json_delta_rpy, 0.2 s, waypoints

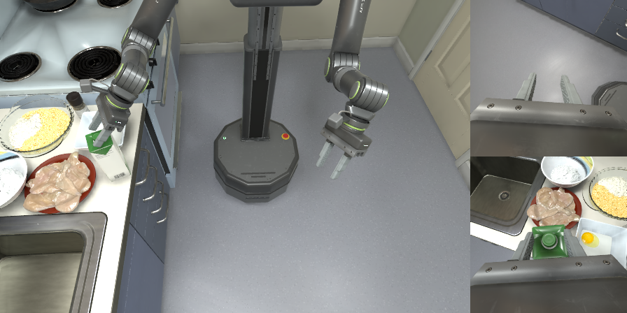R 493 -531 201, 29 -64 -71, -91 -41 0, 54. L 620 100 195, 42 -31 -85, -84 -48 -24, 44. Camera 1013 -157 869, -54 2 -84, 3 100 0

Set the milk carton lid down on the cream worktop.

{"right": {"position": {"x": -0.4, "y": 0.2, "z": 0.3}, "rotation": {"roll": 0.1, "pitch": 0.0, "yaw": 0.0}, "grip": 0.47}, "left": {"position": {"x": -0.1, "y": -0.3, "z": -0.1}}}
